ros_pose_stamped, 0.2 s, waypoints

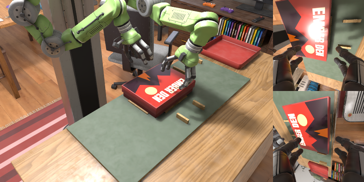R 328 77 974, 38 22 -90, -93 9 -37, 93, tips 18 -55 147, 18 55 147, -18 55 146, -18 -55 146. L 524 84 970, -29 -17 -94, 96 -7 -29, 94, tips 18 55 147, 18 -55 147, -18 -55 147, -18 55 147. Base. Camera 986 -592 1546, -56 54 -63, 70 72 0
right_pose: {position: {x: 0.3280, y: 0.0766, z: 0.9743}, orientation: {x: -0.671, y: 0.707, z: -0.051, w: 0.219}}
right_gripper: {position: 0.0933}
right_thumb: {thumb_x: 0.0184, thumb_y: -0.0547, thumb_z: 0.1465}
right_index: {index_x: 0.0184, index_y: 0.0546, index_z: 0.1465}
right_middle: {middle_x: -0.0184, middle_y: 0.0551, middle_z: 0.1464}
right_ring: {ring_x: -0.0184, ring_y: -0.0548, ring_z: 0.1465}
left_pose: {position: {x: 0.5235, y: 0.0838, z: 0.9702}, orientation: {x: -0.710, y: -0.682, z: 0.168, w: 0.041}}
left_gripper: {position: 0.0940}
left_thumb: {thumb_x: 0.0184, thumb_y: 0.0549, thumb_z: 0.1467}
left_index: {index_x: 0.0184, index_y: -0.0551, index_z: 0.1469}
left_middle: {middle_x: -0.0184, middle_y: -0.0546, middle_z: 0.1465}
left_ring: {ring_x: -0.0184, ring_y: 0.0551, ring_z: 0.1467}
base: {forward: 0.0000, left: 0.0000, turn_left: 0.000}

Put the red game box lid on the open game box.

finished: true
